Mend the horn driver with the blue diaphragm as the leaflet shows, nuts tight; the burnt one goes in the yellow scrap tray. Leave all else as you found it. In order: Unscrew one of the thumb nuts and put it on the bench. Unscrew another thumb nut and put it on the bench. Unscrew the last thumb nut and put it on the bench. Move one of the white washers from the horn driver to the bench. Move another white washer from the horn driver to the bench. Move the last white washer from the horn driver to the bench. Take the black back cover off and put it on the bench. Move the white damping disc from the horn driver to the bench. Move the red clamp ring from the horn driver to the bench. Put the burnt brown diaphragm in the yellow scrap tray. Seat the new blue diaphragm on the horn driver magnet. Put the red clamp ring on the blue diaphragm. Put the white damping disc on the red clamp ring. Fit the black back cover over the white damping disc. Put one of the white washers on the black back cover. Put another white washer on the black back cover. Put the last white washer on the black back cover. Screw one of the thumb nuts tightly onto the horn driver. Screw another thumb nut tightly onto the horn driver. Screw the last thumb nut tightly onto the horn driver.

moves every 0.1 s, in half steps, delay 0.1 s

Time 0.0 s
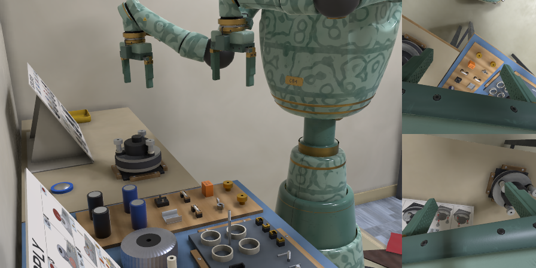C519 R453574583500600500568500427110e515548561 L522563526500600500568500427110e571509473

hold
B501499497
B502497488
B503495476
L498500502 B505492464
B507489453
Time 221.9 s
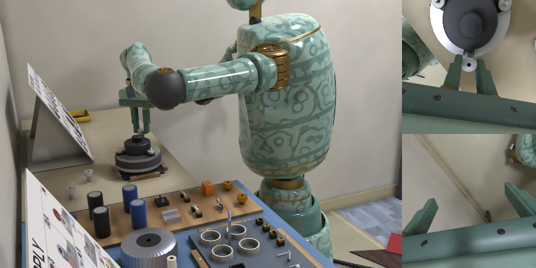C519 R564650722501600500500500400110e502609687 L456605556499600499409500542023e482559489

L500502500500618500500
L502502500500618498500
L502502500500618498500e500544510
L502502500500616498500
L502502500502616500500e502530508
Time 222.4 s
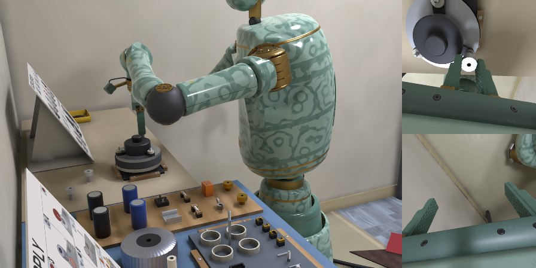C519 R564650722501600500500500400110e502609687 L456605556500600499503501600023e482570491

L502502500502618500500e502514504
L502502500500618498500e500504502
L502502500500618498500e500504500
L502502500500618498500e502506500
L502502500500618498500e502506500
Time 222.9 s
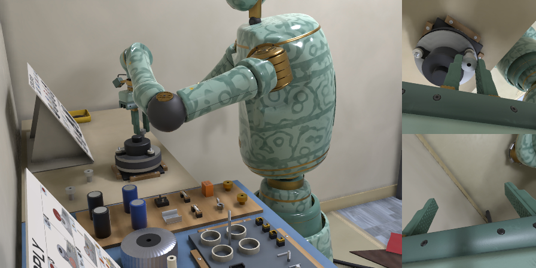C519 R564650722501600500500500400110e502609687 L456605556499600499588501547023e482572492

L502502500500592500500
L502502500500546498500
L502502500500514498500
hold
hold
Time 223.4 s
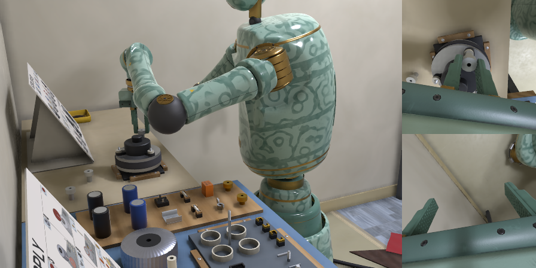C519 R564650722501600500500500400110e502609687 L456605556499600500600501496023e482573492

L502502500500500500510
hold
hold
hold
L500498500500476500500
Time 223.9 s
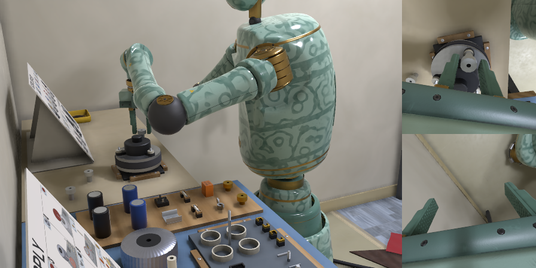C519 R564650722501600500500500400110e502609687 L456606556499600499600501496033e482574492

L500496500500430500500
L500496500500396500500
L500498498500386500500
L500498500500384500500
L502498500500386500500
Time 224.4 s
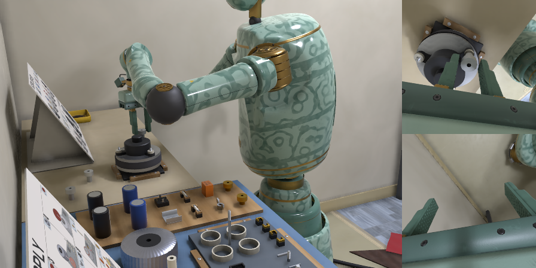C519 R564650722501600500500500400110e502609687 L456605556500600499568501573033e482564490

L502498500500386500500e502470492
L500498498500384502500
L500500500500384502500
L500500500500386500500
L502498500500384500500
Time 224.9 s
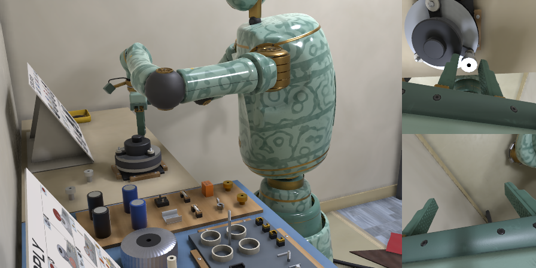C519 R564650722501600500500500400110e502609687 L456605556500600499470500595033e482555489

L502498500500384500500
L500498500500384500500
L500498498500386500500
L500498500500386500500
L502498500500384500500
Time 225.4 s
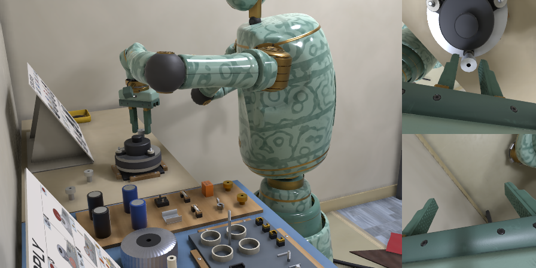C519 R564650722501600500500500400110e502609687 L456605556500600500402500521033e483546489

L500500500500384500500
L500500500498384500500
L500498500498386500500
L502498500500386500500
L502498500500384500500
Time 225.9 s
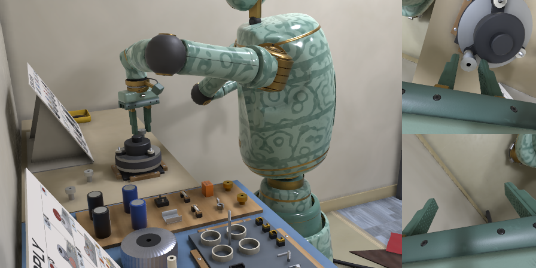C519 R564650722501600500500500400110e502609687 L456605556500600499434499425033e484537491

L502500500500384500500
L500498500500384502500
L500498500500384502500
L502498500500386500500
L502500500500386500500
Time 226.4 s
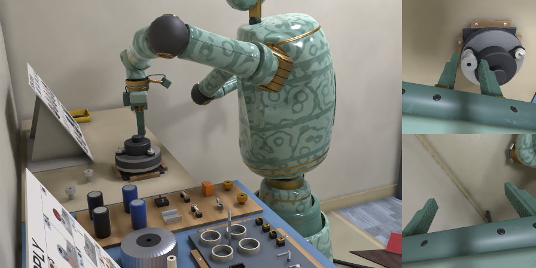C519 R564650722501600500500500400110e502609687 L456605556500600500533500406033e485527494

L500500498500410500500
L500498500500454500500
hold
hold
hold
L502500498500500500467
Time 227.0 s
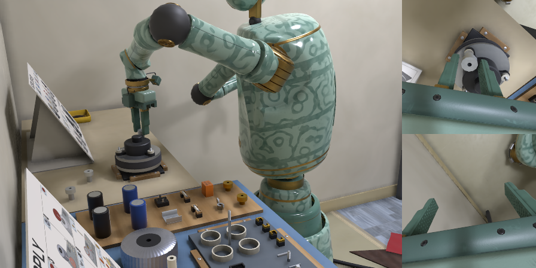C519 R564650722501600500500500400110e502609687 L456605556500600500568500427033e486523496

hold
hold
hold
L500500500500526500500
L500500500500572500500
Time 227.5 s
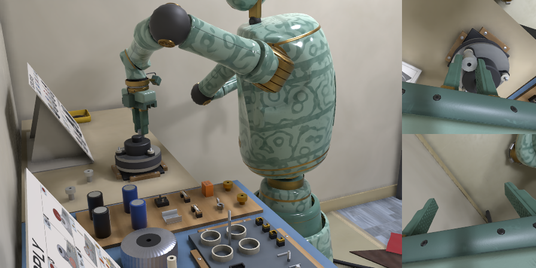C519 R564650722501600500500500400110e502609687 L456605556500600500563500422023e486524496

L500500500500604500500
L502500500500614500500
L502500500500614500500
L502500500500616498500
L502500500500616498500
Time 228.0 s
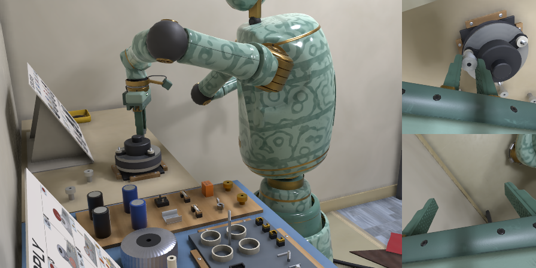C519 R564650722501600500500500400110e502609687 L456605556499600499468499405023e484533492

L502500498500616498500
L502498498502616498500
L502498498502614498500
L502498498500614500500
L500498498500616500500
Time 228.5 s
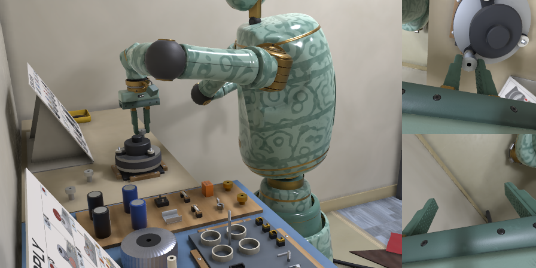C519 R564650722501600500500500400110e502609687 L456605556500600500402499481023e483543489

L500498498500616500500
L500498498500616500500
L500498498500616500500
L500498498500614500500
L500498498500616500500
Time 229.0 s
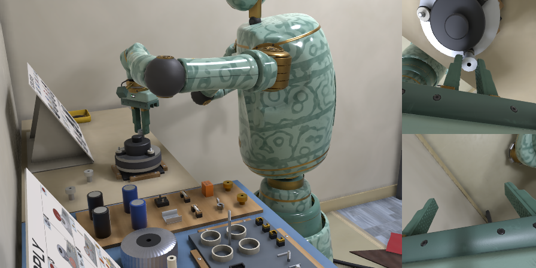C519 R564650722501600500500500400110e502609687 L456605556499600499435500576023e482552489

L500498498500616500500
L500498498500616498500
L500498500500616498500
L500498500500614500500
L500498500502614500500
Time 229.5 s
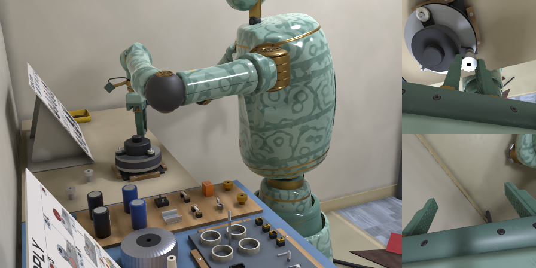C519 R564650722501600500500500400110e502609687 L456606556500600499534501594023e482561489

L500498500502616500500e500544508
L500498500502616500500
L500498500502616500500
L500498502502616500500
L500498502502590500500
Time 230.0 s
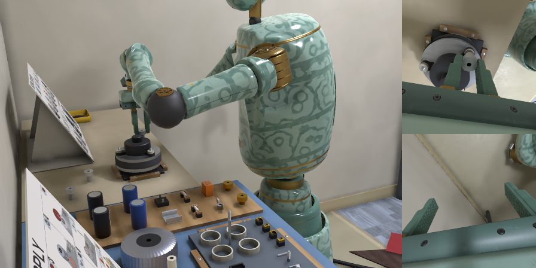C519 R564650722501600500500500400110e502609687 L456606555500600499599501516023e482571491

L500498502502546500500
hold
hold
L500498502500498500510
hold
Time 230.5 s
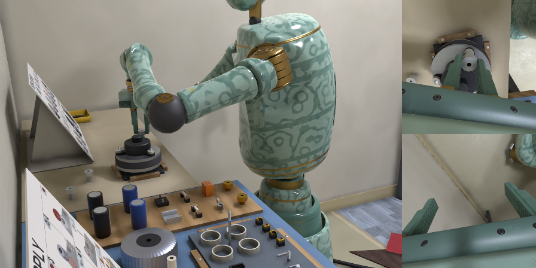C519 R564650722501600500500500400110e502609687 L456606555499600499600501496033e482572492

hold
hold
L502500498502492500500
L502500498500454500500
L502498498500412500500e500476492
